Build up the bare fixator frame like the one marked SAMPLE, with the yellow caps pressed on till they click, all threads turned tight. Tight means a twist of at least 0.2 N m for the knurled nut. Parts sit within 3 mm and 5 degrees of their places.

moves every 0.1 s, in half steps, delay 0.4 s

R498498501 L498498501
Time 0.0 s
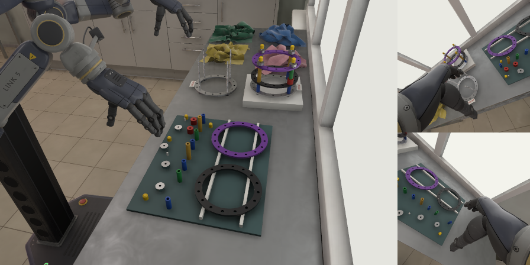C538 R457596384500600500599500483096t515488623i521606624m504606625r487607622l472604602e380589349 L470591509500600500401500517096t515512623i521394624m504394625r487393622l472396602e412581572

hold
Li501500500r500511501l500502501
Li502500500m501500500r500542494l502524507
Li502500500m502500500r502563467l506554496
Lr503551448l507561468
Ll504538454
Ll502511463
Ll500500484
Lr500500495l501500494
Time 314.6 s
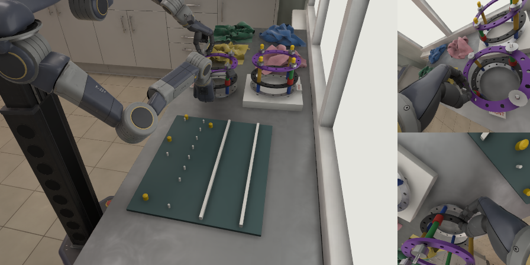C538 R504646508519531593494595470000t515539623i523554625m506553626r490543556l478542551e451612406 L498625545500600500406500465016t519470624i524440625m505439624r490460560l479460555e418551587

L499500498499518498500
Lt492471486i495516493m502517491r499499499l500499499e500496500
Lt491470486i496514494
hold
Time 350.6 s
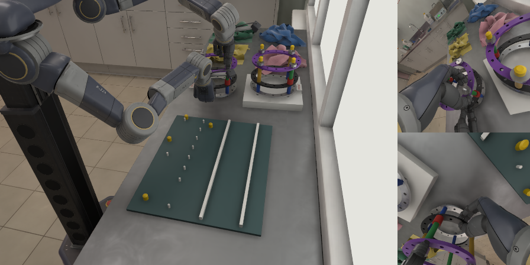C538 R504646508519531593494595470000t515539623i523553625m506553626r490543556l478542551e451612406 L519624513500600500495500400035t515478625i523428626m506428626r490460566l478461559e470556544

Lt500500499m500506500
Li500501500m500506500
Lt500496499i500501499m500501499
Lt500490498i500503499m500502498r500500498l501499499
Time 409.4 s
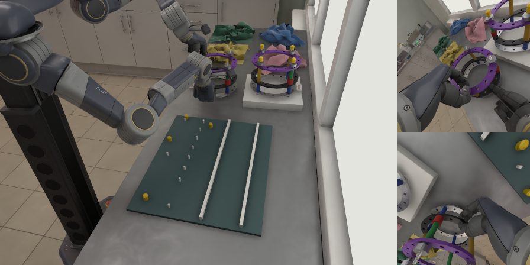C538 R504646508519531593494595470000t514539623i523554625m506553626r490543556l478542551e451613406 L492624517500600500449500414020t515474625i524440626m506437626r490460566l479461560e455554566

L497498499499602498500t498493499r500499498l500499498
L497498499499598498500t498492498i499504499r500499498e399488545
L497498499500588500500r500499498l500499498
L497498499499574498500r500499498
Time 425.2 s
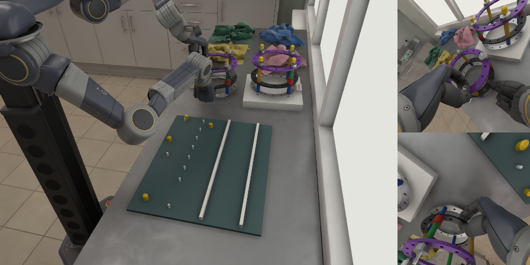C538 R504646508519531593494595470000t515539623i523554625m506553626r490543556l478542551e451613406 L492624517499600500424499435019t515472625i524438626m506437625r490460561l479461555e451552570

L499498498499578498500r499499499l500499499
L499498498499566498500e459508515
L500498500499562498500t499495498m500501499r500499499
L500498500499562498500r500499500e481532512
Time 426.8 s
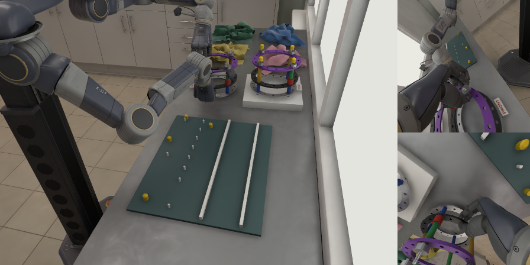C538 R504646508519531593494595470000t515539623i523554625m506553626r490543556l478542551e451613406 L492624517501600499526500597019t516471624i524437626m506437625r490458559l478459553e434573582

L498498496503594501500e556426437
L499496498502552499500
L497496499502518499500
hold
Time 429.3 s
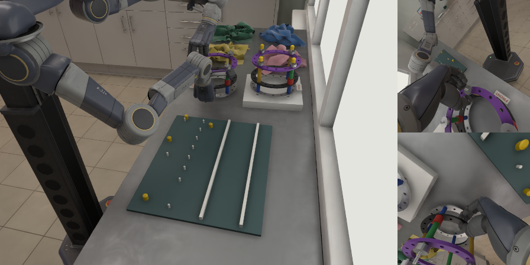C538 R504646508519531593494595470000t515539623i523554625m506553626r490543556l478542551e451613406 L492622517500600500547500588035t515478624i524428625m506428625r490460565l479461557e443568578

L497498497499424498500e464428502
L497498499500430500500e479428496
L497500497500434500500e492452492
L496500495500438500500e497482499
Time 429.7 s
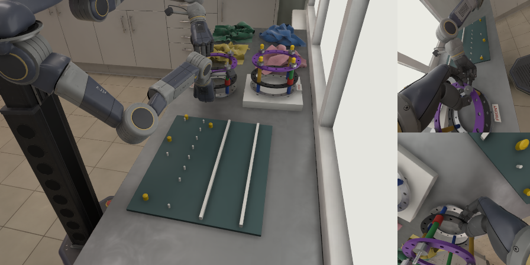C538 R504646508519531593494595470000t515539623i523554625m506553626r490543556l478542551e451613406 L492622518499600500468499595035t515478624i523428626m506428625r490459566l479461559e424563587

L497498497500440500500e507512501
L498498496500436500500e518548506
L499500498500424500500e539562499
L500498500501412497500
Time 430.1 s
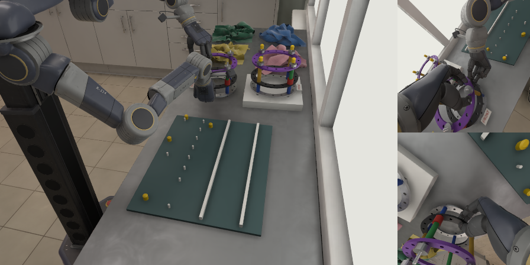C538 R504646508519531593494595470000t515539623i523554625m506553626r490543556l478542551e451613406 L492622517500600500424499564035t515478624i523428626m506428625r490459566l478461560e418549587

L500496500501402497500
L501498497500396500500e614514447
L500500496501392502500
L497500497503394501500e612494420
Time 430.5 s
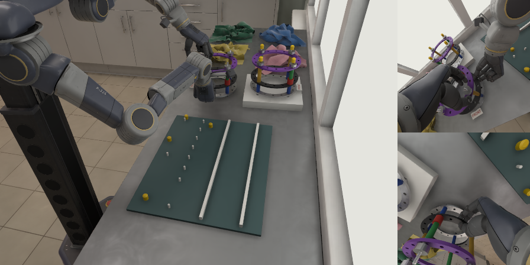C538 R504646508519531593494595470000t515539623i523554625m506553626r490543556l478542551e451613406 L491622517499600500402499520035t515478624i523428626m506428625r490459566l478461560e422557587

L495506498503416501500e581466429
L496512500503444501500e549456447
L496512500501470502500e525470468
hold
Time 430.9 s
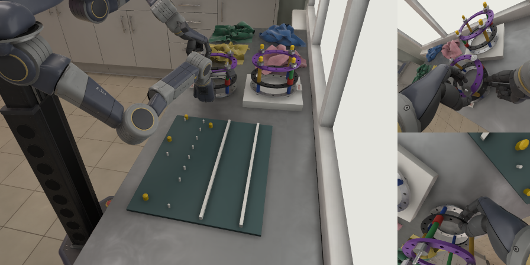C538 R504646508519531593494595470000t514539623i523554625m506553626r490543556l478542551e451613406 L492622517500600499416499446035t515478624i523428626m506428625r490459566l478461560e444562577

hold
hold
Lt500496501i500506500m500505500
hold
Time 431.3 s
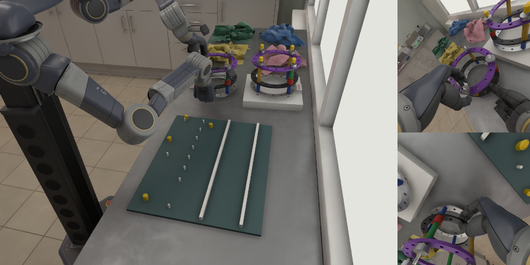C538 R504646508519531593494595470000t515539623i523554625m506553626r490543556l478542551e451613406 L492624517500600500448500414035t515478624i523428626m506428625r490459566l478461560e455555566

Lt500496500i500506500m500505500
Lt500494500i500506500m500505500
Lt500494500i500506500m500505500
Lt500498500i500506500m500505500
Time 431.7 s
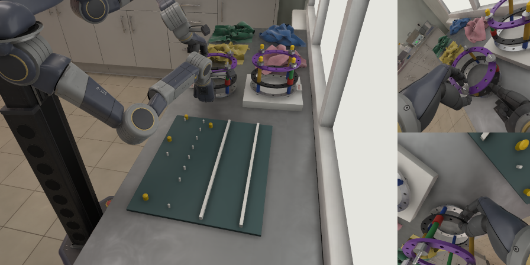C538 R504646508519531593494595470000t514539623i523554625m506553626r490543556l478542551e451613406 L492624517500600500449500414031t515476624i524431626m506431625r490459566l478461560e455554566

Lt500498499i500502499m500501499
Lt500494498i500504499m500502499r500500499l500500499
Lt501491498m500502499r500500497l501500497
Li499504499
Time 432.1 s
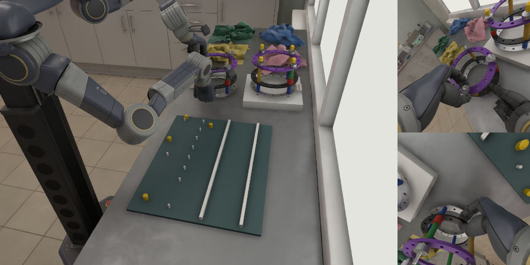C538 R504646508519531593494595470000t514539623i523554625m506553626r490543556l478542551e451613406 L492624517500600500449500414021t515472625i524437626m506436626r490459566l478461560e455554566

L497498499502516499500m500503499r500500497l501499497
L499498498500558500500r500500497l501500497
L497498499500592500500l500500498e426502566
L496498502499604498500r500500497l500499498
L498498501499604498500
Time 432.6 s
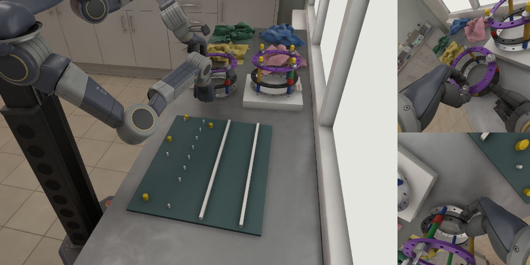C538 R504646508519531593494595470000t514539623i523554625m506553626r490543556l478542551e451613406 L492624517500600500447500415020t515472625i524438626m506436625r490460563l479461557e455554566

L497498499499598498500e396490551
L497498499500592500500t498493498r500499499l500499499
L499498498500580500500
L499498498499566498500
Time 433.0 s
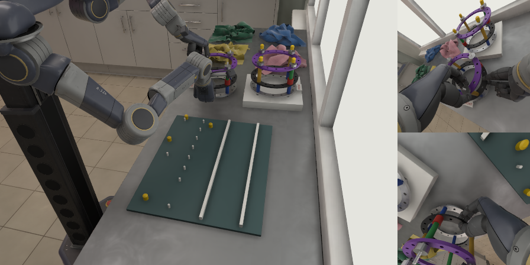C538 R504646508519531593494595470000t514539623i523554625m506553626r490543556l478542551e451613406 L492624517499600500406499466019t517472625i524438626m506437625r490460560l479460554e441554577

L499498498497560499500e469514513
L500498500497560499500
L500498500499562498500e489556511
L500498500499562498500t497493498m500502499r499499499
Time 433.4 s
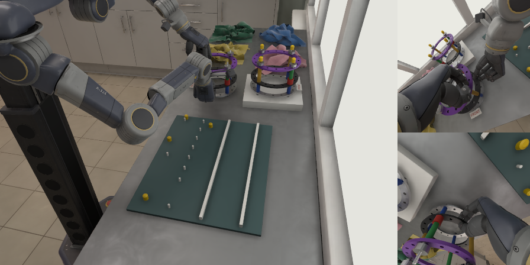C538 R504646508519531593494595470000t514539623i523554625m506553626r490543556l478542551e451613406 L491624517499600501405499530019t516472624i524438626m506437625r490459559l479459553e423551585

L499498498500566500500
L499498498500578500500
L499498498500590500500
L499498498501600502500e577536472
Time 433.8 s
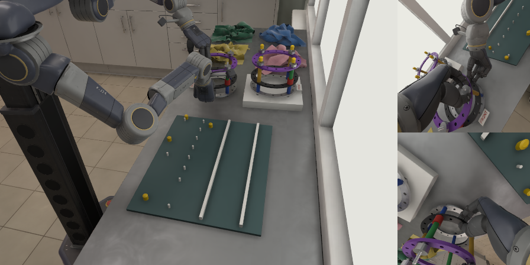C538 R504646508519531593494595470000t515539623i523554625m506553626r490543556l478542551e451613406 L492624517500600500428500569019t516471624i524438626m506437625r490459559l479459553e418556588

L498498496501604502500
L500498496500606500500e595506453
L498498496500608500500
L498498496501608502500e595490436
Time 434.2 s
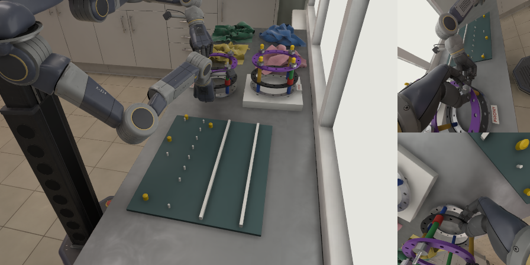C538 R504646508519531593494595470000t515539623i523554625m506553626r490543556l478542551e451613406 L492624518501600500481500598019t515471624i524437626m506437625r490458558l478459553e423571587

L498498496503606501500e587480433
L497498497503606501500e578448432
L497498497503602501500t498495499i499506498e566424431
L498496496501566502500
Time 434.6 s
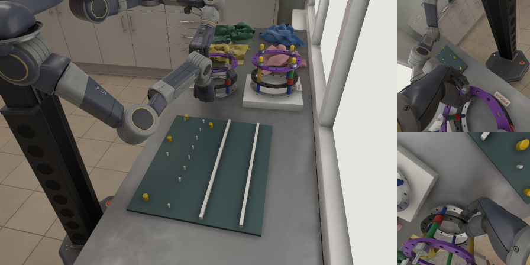C538 R504646508519531593494595470000t515539623i523554625m506553626r490543556l478542551e451613406 L492625517501600499557500582019t515471624i524437626m506437625r490458558l478459553e442573578

L498496496500524500500
hold
hold
hold
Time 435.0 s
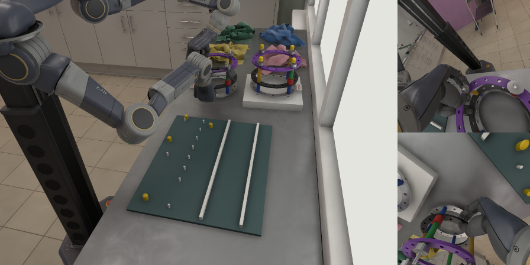C538 R504646508519531593494595470000t515539623i523554625m506553626r490543556l478542551e451613406 L492625517500600500598500521019t515471624i524437626m506437625r490458558l478459553e458563564

Le505514496
Le504530498
Lt500496499i499504499m500502499e503532501
Lt500499500i500501500m500501500
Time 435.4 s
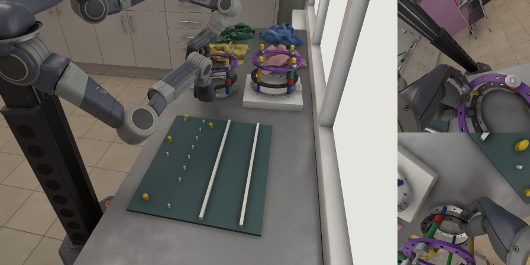C538 R504646508519531593494595470000t515539623i523554625m506553626r490543556l478542551e451613406 L492625517500600499599500517019t514471624i524437626m506437625r490458558l478459553e459561562

L497496497502498499500t500501500i500499500m500499500
L497492497500494500500t500503500i500498500m500498500
L497490499500488500500t500504500i500497500m500496500
L497486499500476500500t500505500i500495500m500495500
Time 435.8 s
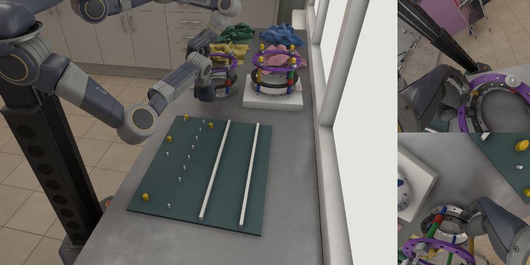C538 R504646508519531593494595470000t515539623i523554625m506552626r490543556l478542551e451613406 L492625517500600499599500517019t514471624i524437626m506436625r490458558l478459553e459566563

L497486499500460500500t500505500i499492499m500494500r500500502l500500502
L496492500500430500500i500495499l500500503e467510536
L496496500500406500500r501503504l501502505e443508555
L496498500500394500500t501501500r500502504
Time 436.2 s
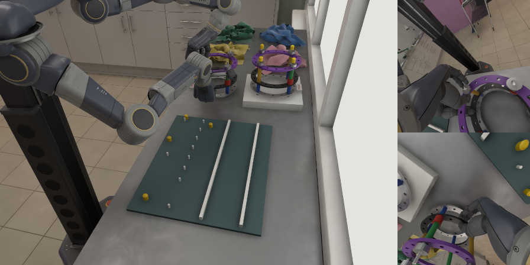C538 R504646508519531593494595470000t515539623i523554625m506553626r490543556l478542551e451613406 L492623517500600500597500524026t514474624i524434626m506433625r490458558l478459553e458566563

L497498499500392500500l501501503e422512557
L497498497500394500500r500500502l500500502e414498554
L497500497499394498500r500500502
L497500497499392498500r500500502e411482540
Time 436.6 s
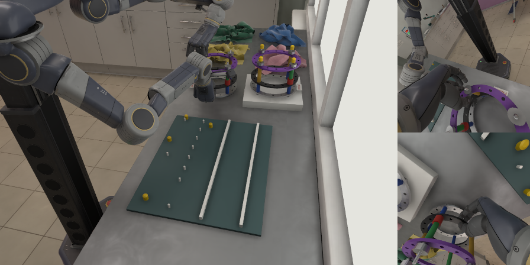C538 R504646508519531593494595470000t515539623i523553625m506552626r490543556l478542551e451613406 L492622517500600500568500573035t514478624i524428625m506428625r490460561l479460557e450567572

L497498499499396498500e426454525
Re503498501 L497498497499412498500
L497498497499424498500r500500501
L498498496500434500500
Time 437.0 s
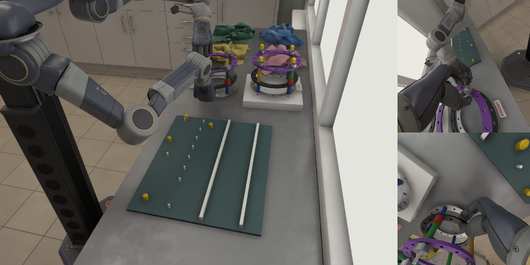C538 R504646508519531593494595470000t515539623i523554625m506553626r490543556l478542551e451613406 L492622517500600501494499600035t515478624i524428625m506428625r490460565l479461559e432568584

L496500495498460501500
L497498497
hold
hold
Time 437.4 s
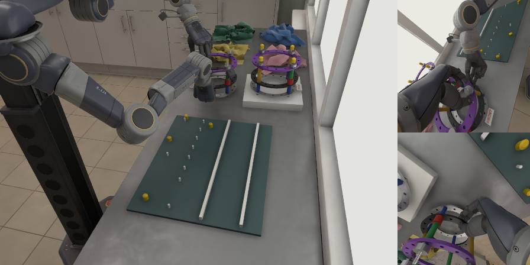C538 R504646508519531593494595470000t515539623i523554625m506553626r490543556l478542551e451613406 L492622518500600501434500575035t515478624i524428625m506428625r490460566l479461559e419554587

hold
hold
Le500514504
Le498538510
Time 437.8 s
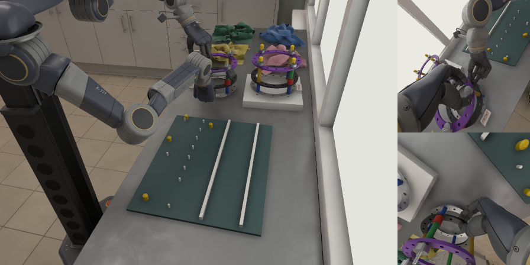C538 R504646508519531593494595470000t514539623i523554625m506553626r490543556l478542551e451613406 L492622517500600500426500567035t515478624i524428625m506428625r490460566l479461559e418548586

Le498554510
Le499560507
Le500560504
hold
hold
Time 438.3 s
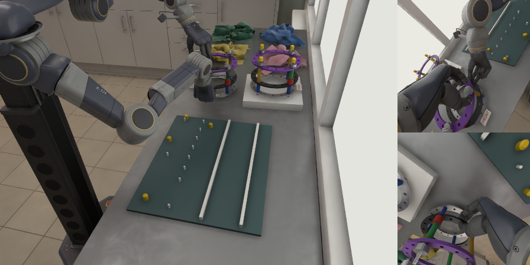C538 R504646508519531593494595470000t515539623i523554625m506553626r490543556l478542551e451613406 L492622517500600500426500568035t515478624i524428625m506428625r490460566l479461559e418552587

hold
hold
L497500499502484499500
L497500499502470499500
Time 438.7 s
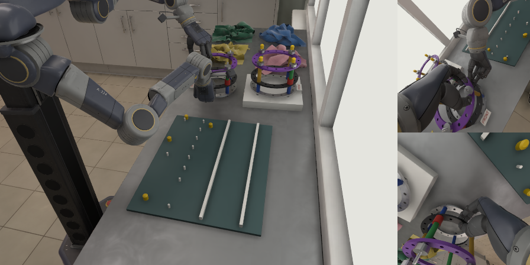C538 R504646508519531593494595470000t514539623i523554625m506553626r490543556l478542551e452614406 L492622517500600500426500568035t515478624i524428625m506428625r490460566l479461559e417563589

L497498497499466498500
L497498497500464500500
L497498497500464500500e513476495
L497500497500460500500
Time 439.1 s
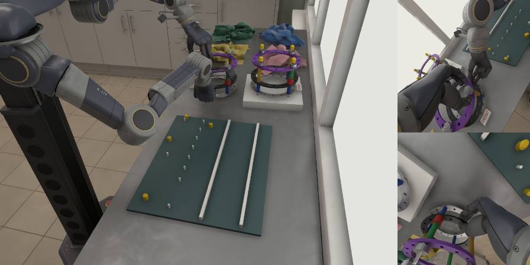C538 R504646508519531593494595470000t514539623i523554625m506553626r490543556l478542551e452613406 L492622518500600500423500564035t515478624i524428625m506428625r490460566l479461559e417561589

L497500497500442500500e534538494
L498498496500422500500e560558488
L499498498499406498500
L499498498500398500500
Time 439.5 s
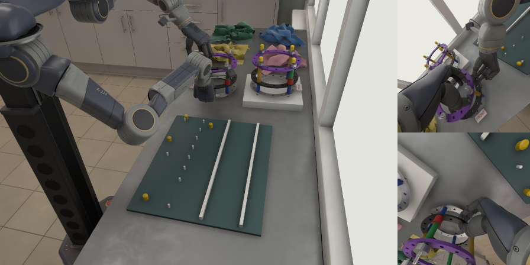C538 R504646508519531593494595470000t514539623i523554625m506553626r490543556l478542551e452613406 L492622517500600500409500541035t515478624i524428625m506428625r490460566l479461559e418556588

L498498496500394500500e620508434
L497500497502392499500e616480420
L497504497503410501500e589452423
L497512497503438501500e556452444
